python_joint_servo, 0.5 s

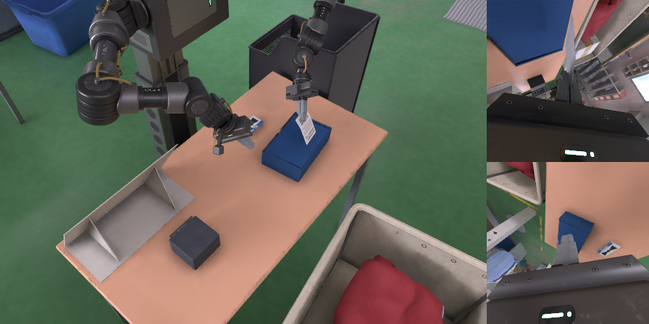R joints 98 48 -109 114 -44 -5 29, 548 -206 273, 31 44 -84, -75 -44 -50, 0. L joints 77 35 -112 108 -4 -28 37, 570 58 198, 54 -63 -56, 78 12 61, 0. Torso joints 855. Base. Camera 1083 -857 1252, -40 47 -78, 76 65 -1
right.servo_j([1.714, 0.844, -1.898, 1.985, -0.773, -0.092, 0.510])
right.gripper.move(0.000)
left.servo_j([1.342, 0.618, -1.960, 1.892, -0.063, -0.486, 0.648])
left.gripper.move(0.000)
torso.move(0.855)
base.move(0.000, 0.000, 0.000)

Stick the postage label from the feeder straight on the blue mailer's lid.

right.servo_j([1.615, 0.488, -1.997, 1.588, -0.687, 0.128, -0.014])
left.servo_j([1.253, 0.608, -1.979, 1.823, 0.024, -0.434, 0.537])
